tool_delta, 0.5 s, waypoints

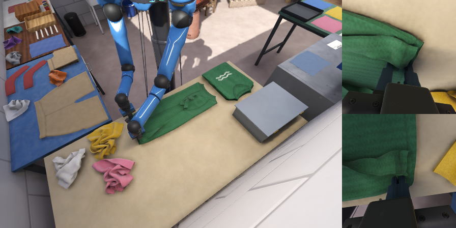R -354 975 578, 0 100 -1, -84 0 -54, 3. L -281 975 431, -14 97 21, -85 -1 -53, 26. Base. Camera 1792, -5 85 52, 100 6 0

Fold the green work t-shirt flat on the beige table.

R500500502500500500502 L501493502500500500481 B500500500
